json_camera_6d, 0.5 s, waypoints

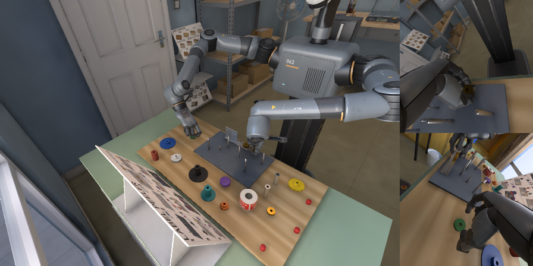R -40 5 981, 6 77 64, 55 51 -66, 25, tips 17 17 107, 27 75 109, 6 44 75, -13 40 66. L 244 71 858, 6 77 63, -20 63 -75, 20, tips 16 -29 123, 25 -66 125, 6 -65 125, -13 -40 67. Base. Camera 662, -6 -77 -64
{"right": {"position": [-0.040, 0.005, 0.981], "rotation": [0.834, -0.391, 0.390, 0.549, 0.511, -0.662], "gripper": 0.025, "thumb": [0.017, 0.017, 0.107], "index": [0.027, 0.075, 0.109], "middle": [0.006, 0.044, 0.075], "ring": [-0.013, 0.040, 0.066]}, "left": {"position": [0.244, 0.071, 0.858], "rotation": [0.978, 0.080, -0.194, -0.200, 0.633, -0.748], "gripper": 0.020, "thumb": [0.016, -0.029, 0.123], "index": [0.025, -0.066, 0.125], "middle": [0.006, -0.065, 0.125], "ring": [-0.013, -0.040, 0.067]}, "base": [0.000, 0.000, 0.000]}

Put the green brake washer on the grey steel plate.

{"right": {"position": [-0.039, 0.010, 0.984], "rotation": [0.833, -0.390, 0.391, 0.550, 0.511, -0.661], "gripper": 0.025, "thumb": [0.017, 0.018, 0.107], "index": [0.027, 0.075, 0.109], "middle": [0.006, 0.044, 0.075], "ring": [-0.013, 0.040, 0.067]}, "left": {"position": [0.244, 0.071, 0.858], "rotation": [0.979, 0.076, -0.190, -0.195, 0.633, -0.749], "gripper": 0.004, "thumb": [0.018, -0.046, 0.118], "index": [0.024, -0.056, 0.122], "middle": [0.006, -0.056, 0.121], "ring": [-0.013, -0.040, 0.061]}, "base": [0.000, 0.000, 0.000]}
